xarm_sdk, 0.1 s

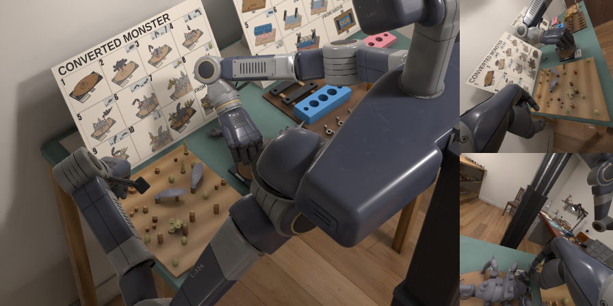R 402 -35 71, -36 -2 -93, -88 34 33, 2, tips 14 34 125, 16 57 125, 6 43 71, -10 40 63, -22 39 57. L 456 298 162, 0 0 -100, -57 82 0, 9, tips 15 -30 124, 15 -64 125, 7 -44 74, -9 -40 66, -21 -39 60. Base. Camera -402 787 1345, 50 -46 -73, -66 -75 1
right.set_servo_cartesian([402.4, -34.8, 71.5, 160.3, -7.8, -108.1])
right.set_gripper_position(14)
right.move_thumb(14.2, 33.6, 124.6)
right.move_index(16.0, 56.7, 125.2)
right.move_middle(6.4, 43.5, 70.5)
right.move_ring(-10.1, 40.1, 62.8)
right.move_little(-21.7, 39.2, 56.9)
left.set_servo_cartesian([455.8, 297.9, 161.7, -179.8, -0.2, -145.1])
left.set_gripper_position(80)
left.move_thumb(15.0, -29.7, 124.5)
left.move_index(15.1, -64.0, 125.3)
left.move_middle(6.6, -43.6, 73.8)
left.move_ring(-9.5, -40.1, 66.1)
left.move_little(-20.9, -39.4, 59.6)
base.move(0.0, 0.0, 0.0)

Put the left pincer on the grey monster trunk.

right.set_servo_cartesian([402.8, -35.7, 69.4, 160.1, -7.4, -108.1])
right.set_gripper_position(0)
right.move_thumb(14.9, 35.9, 123.9)
right.move_index(16.0, 54.3, 124.4)
right.move_middle(6.4, 43.3, 71.0)
right.move_ring(-10.2, 40.3, 62.7)
right.move_little(-21.1, 39.1, 57.6)
left.set_servo_cartesian([455.8, 297.7, 161.8, -179.8, -0.2, -145.1])
left.set_gripper_position(82)
left.move_thumb(14.9, -28.8, 124.4)
left.move_index(14.9, -64.3, 125.3)
left.move_middle(6.6, -43.7, 73.8)
left.move_ring(-9.5, -40.2, 65.6)
left.move_little(-21.2, -39.9, 59.2)
base.move(0.1, -0.1, 0.0)
